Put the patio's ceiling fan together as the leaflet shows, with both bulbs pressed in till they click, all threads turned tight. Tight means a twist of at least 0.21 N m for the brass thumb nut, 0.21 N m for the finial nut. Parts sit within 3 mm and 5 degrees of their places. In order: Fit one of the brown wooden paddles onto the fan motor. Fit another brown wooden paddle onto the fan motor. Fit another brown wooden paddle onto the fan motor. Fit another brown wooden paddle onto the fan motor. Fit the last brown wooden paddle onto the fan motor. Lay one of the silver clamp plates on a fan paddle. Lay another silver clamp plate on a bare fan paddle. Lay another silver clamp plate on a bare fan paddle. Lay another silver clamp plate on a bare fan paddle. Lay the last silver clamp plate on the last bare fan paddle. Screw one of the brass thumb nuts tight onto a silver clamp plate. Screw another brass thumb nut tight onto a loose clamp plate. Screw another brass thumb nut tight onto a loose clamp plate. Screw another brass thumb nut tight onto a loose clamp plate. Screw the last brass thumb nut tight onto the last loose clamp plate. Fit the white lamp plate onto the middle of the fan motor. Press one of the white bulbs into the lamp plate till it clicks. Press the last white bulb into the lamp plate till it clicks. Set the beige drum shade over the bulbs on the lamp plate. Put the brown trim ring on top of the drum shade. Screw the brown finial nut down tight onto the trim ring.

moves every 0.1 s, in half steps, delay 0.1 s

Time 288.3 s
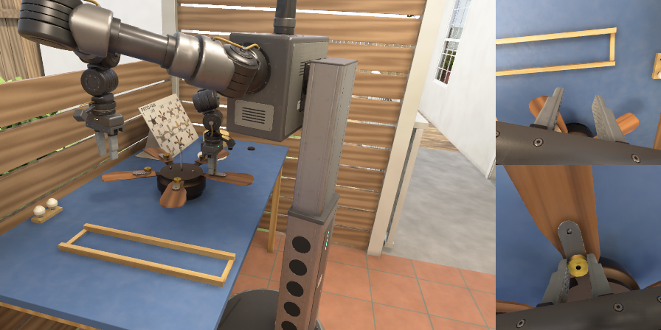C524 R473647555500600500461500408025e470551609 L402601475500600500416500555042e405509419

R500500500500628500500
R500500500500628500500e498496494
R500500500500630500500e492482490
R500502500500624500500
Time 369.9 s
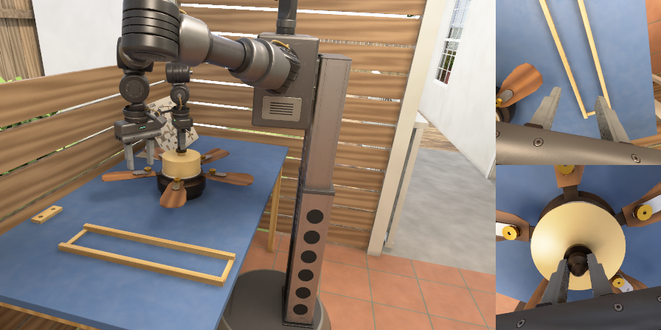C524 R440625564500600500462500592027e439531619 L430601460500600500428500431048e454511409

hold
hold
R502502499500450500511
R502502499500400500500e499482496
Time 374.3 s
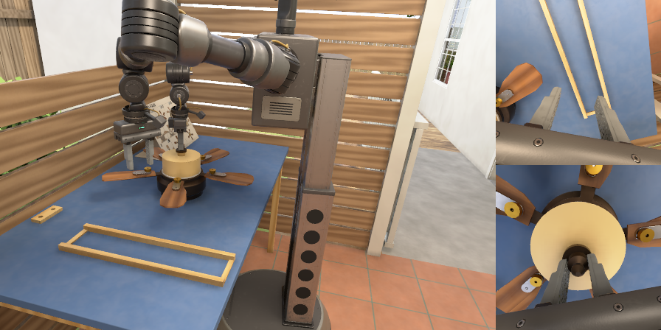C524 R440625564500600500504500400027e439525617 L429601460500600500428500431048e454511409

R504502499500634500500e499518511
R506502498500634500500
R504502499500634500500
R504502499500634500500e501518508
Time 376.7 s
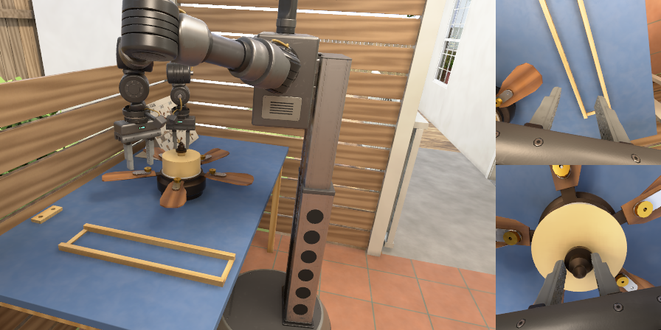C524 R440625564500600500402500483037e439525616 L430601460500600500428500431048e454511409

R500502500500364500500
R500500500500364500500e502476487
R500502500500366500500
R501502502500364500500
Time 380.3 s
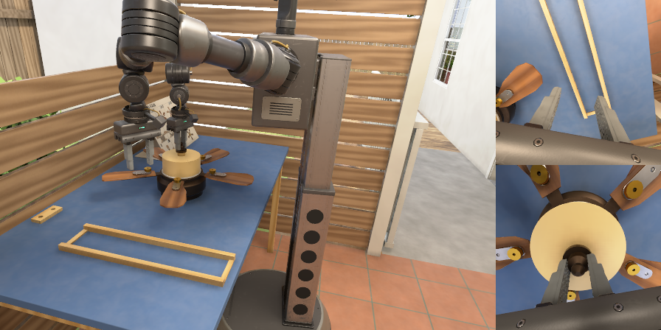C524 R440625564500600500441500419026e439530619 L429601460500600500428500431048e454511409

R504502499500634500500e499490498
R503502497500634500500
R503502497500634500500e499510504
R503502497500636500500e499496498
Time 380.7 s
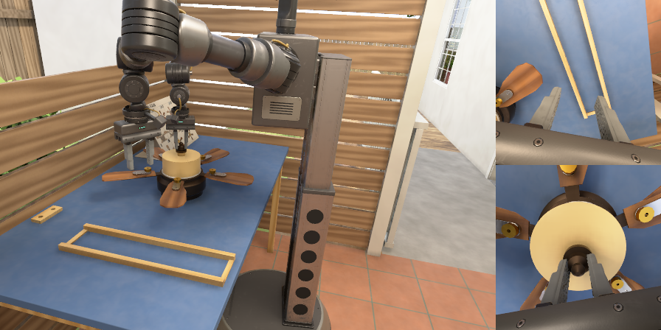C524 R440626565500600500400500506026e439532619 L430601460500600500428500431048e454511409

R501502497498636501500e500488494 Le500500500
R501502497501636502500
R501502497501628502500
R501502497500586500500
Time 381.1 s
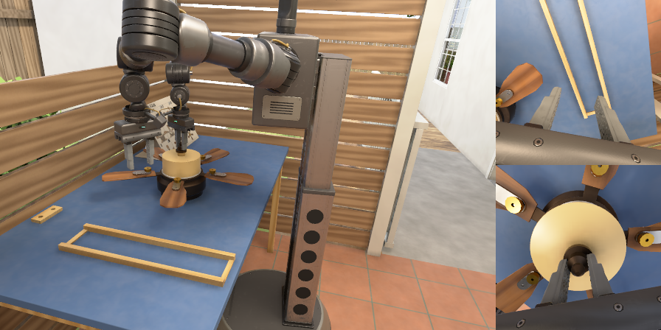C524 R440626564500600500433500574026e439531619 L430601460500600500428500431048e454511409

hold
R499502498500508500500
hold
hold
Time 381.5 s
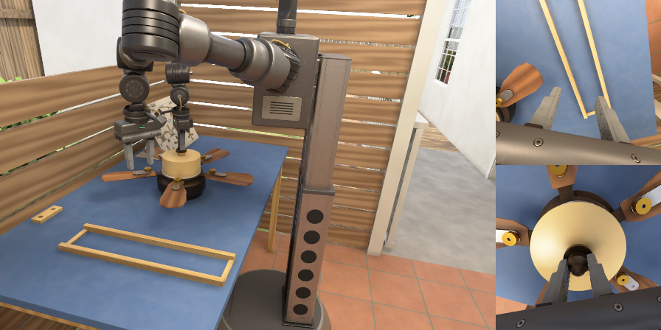C524 R440626564500600500466500594026e439533619 L430601460500600500428500431048e454511409

R499502498500450500511e497486499
R499502498500400500500
R499502498500368500500
R499502498500366500500e499478492
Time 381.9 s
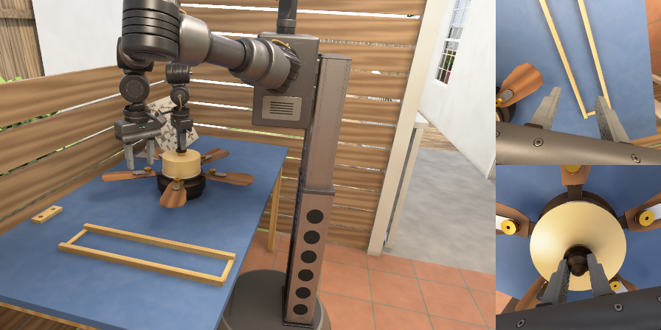C524 R440626564500600500441500581028e439531619 L430601460500600500428500431048e454511409

R501502502500364500500
R501502502500364500500e500476494
R501502502500366500500
R500502500500366500500e500472487
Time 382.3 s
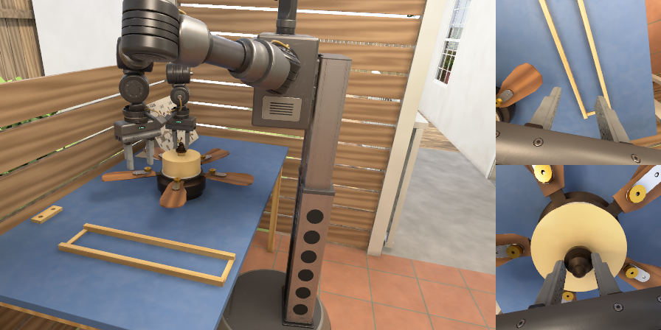C524 R440626564500600500400500494037e439527617 L430601460500600500428500431048e454511409

R502502499500364500500
R500502500500364500500
R503502501500366500500
R500502500500366500500e501476491
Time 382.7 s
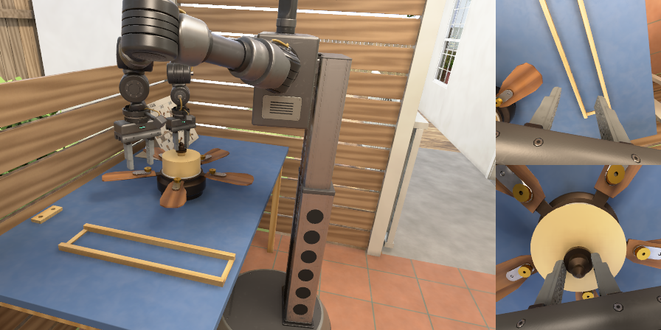C524 R440626564500600500434500425037e439524615 L430601460500600500428500431048e454511409

R500502500500366500500
R500502500500366500500e502474487
R500500500500364500500
R500500500500364500500
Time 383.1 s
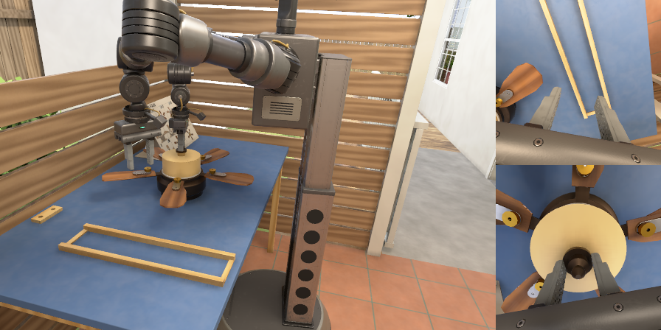C524 R441626564500600500515500401037e439520613 L430601460500600500428500431048e454511409

R500502500500366500500e503476484
R501502502500368500500e502486493
R500502500500366500500e500498500
R500502500500368500500
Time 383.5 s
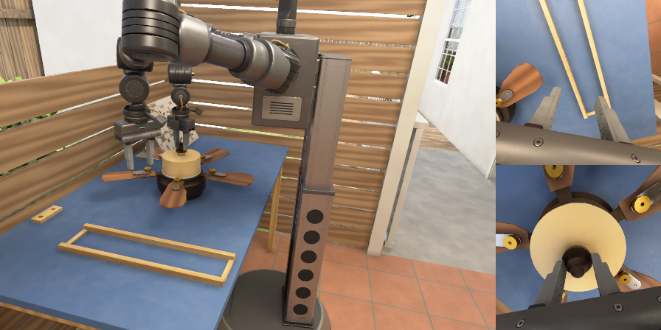C524 R440626564500600500587500450037e440516610 L430601460500600500428500431048e454511409

R498502501500364500500
R501502502500366500500e501500502
R500502500500366500500
R500502500500366500500
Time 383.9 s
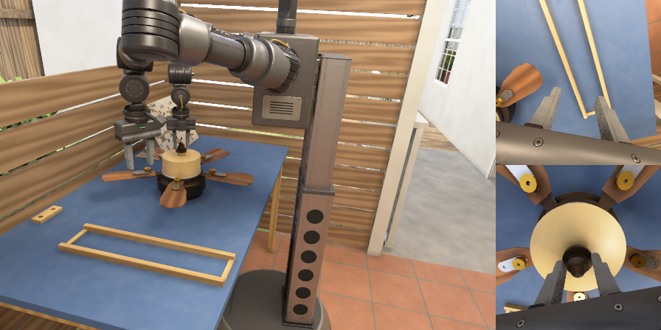C524 R440626564500600500593500536037e440515610 L430601460500600500428500431048e454511409

R500502500500364500500
R500502500500382500479
R502502499500462500500
R500502500500552500500e500502500
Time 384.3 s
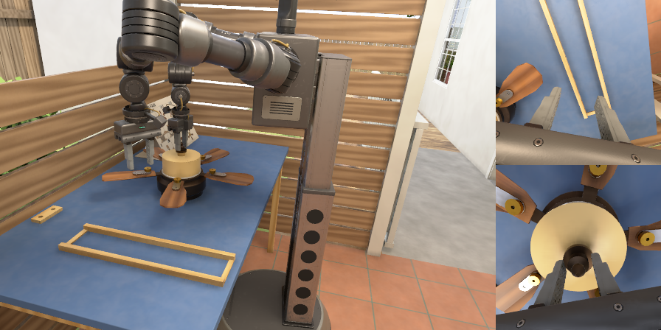C524 R440626564500600500534500594037e440514609 L430601460500600500428500431048e454511409

R500502500500610500500
R500502500500624500500
R501502502500628500500
R501502502500628500500
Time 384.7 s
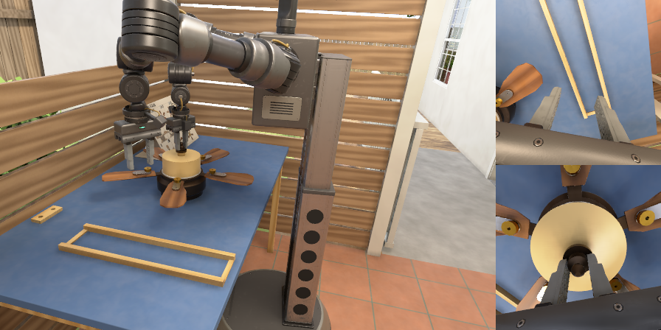C524 R440626564500600500575500567027e440515610 L430601460500600500428500431048e454511409

R501502502500628500500e498518513
R503502501500628500500
R503502501500628500500
R503502501500628500500
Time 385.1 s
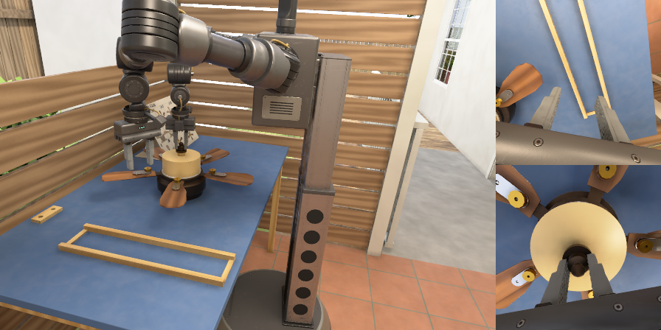C524 R440626564500600500599500489027e439520613 L429601460500600500428500431048e454511409

R503502501500626500500e499514511
R503502501500626500500
R504502501500628500500
R504502501500628500500
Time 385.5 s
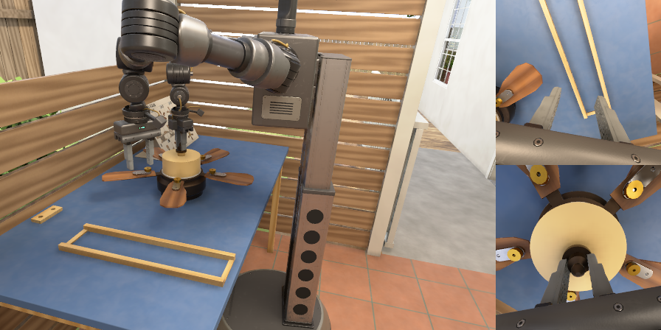C524 R440626564500600500558500419027e439523615 L429601460500600500428500431048e454511409

R504502501500626500500e499516511
R504502501500626500500
R504502501500626500500
R504502499500628500500
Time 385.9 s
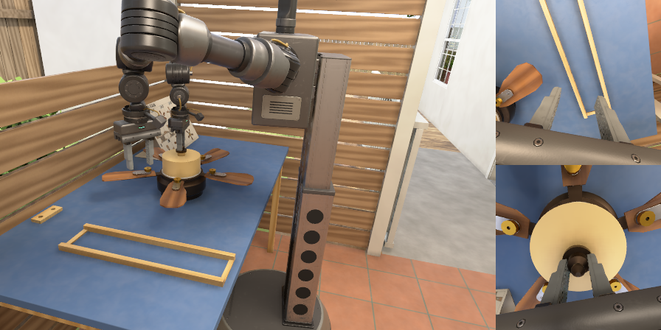C524 R440626564500600500469500405027e439528618 L429601460500600500428500431048e454511409

R504502499500626500500e500516506 Le501500502
R504502499500628500500
R504502499500628500500
R502504499500622500500e500496500
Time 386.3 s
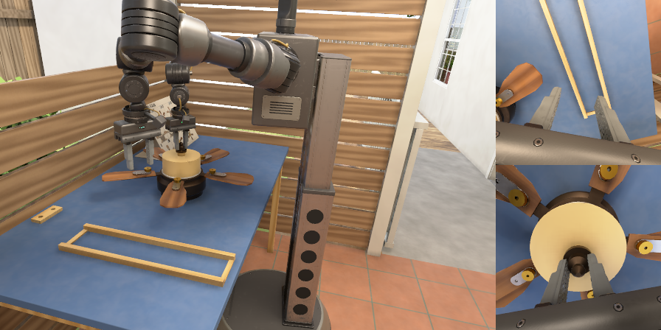C524 R440626564500600500414500449027e439531618 L429601460500600500428500431048e454511409

R503504501500584500500
R503504501500540500500
hold
hold
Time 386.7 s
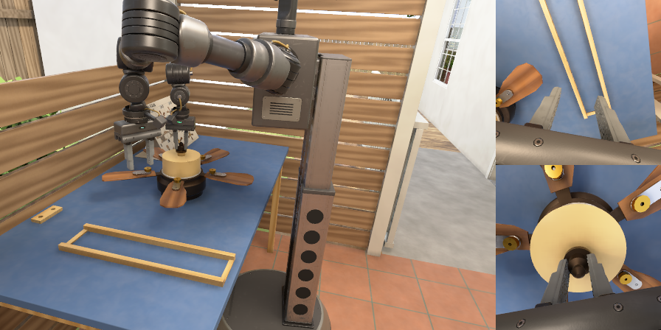C524 R440626564500600500400500503026e439531618 L430601460500600500428500431048e454511409

R503502501500502500518
Re499490498
hold
R503502501500502500500
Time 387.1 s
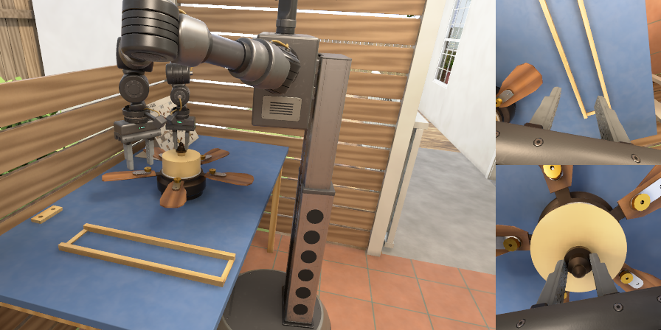C524 R440626564500600500400500503040e439530618 L429601460500600500428500431048e454511409

R500500500
R500480500
R499458503
R503440522
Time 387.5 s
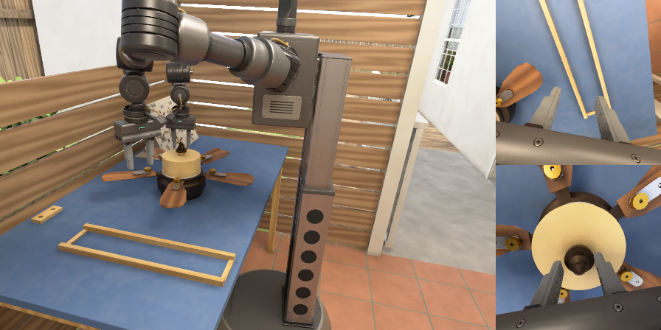C524 R440624564500600500400500504044e439529618 L429601460500600500428500431048e454511409

R504436549500500500540
R508448586500502500540
R509466613500502500540
R513476629499502498536
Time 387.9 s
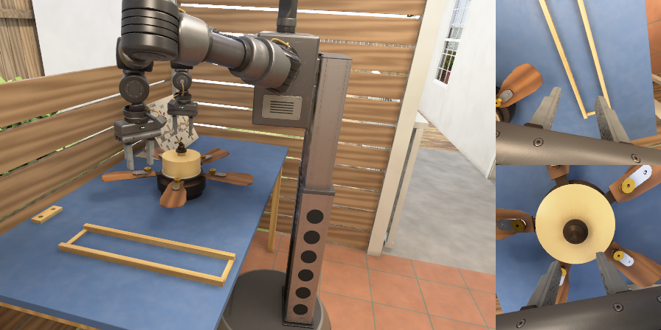C524 R441612575499600500400499505057e442520627 L430601460500600500428500431048e454511409

R511478630499502498500e562476625
R513478629e571474615
R513478629502502499500
R512476627502502499500e585476606
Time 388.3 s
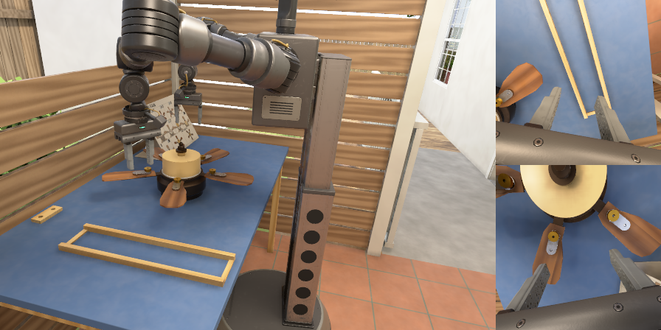C524 R443608600500600499400500506086e453516651 L429601460500600500428500431048e454511409

R512478627e589468594
R510480621500504500500e590472583
R510482609
R508484584
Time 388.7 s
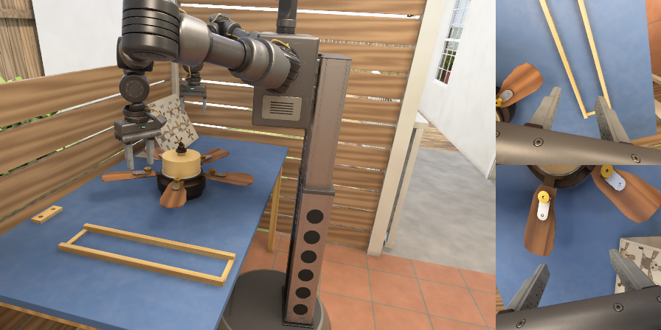C524 R446603623500600499400500508086e470511671 L430601460500600500428500431048e454511409

R506490559
R502496531
R500500513
hold
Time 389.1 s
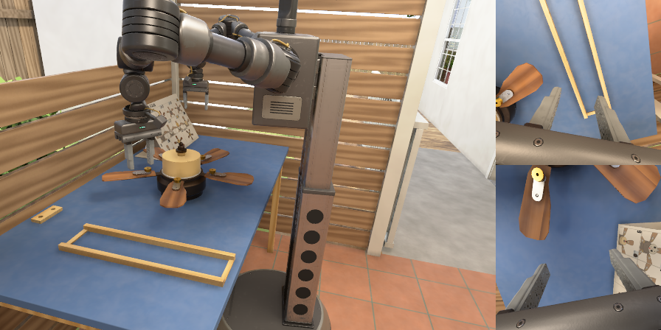C524 R447601634500600499400500508086e481511679 L430601460500600500428500431048e454511409

hold
hold
hold
hold
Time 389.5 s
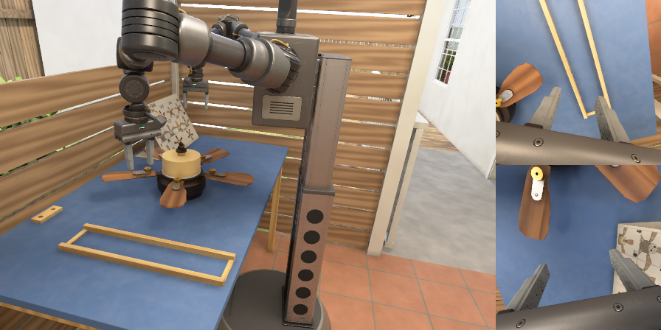C524 R446601634500600500400500508086e481511679 L430601460500600500428500431048e454511409

hold
hold
hold
hold
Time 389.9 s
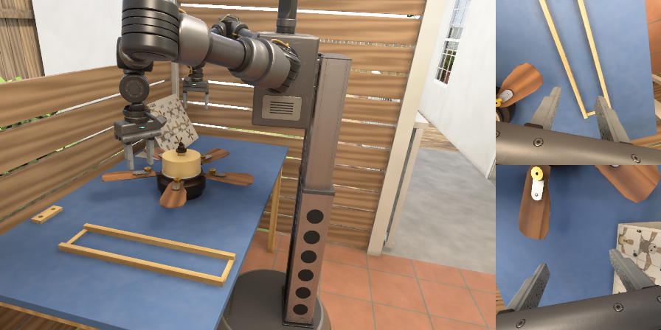C524 R446601634500600500400500508086e481511679 L430601460500600500428500431048e454511409

done
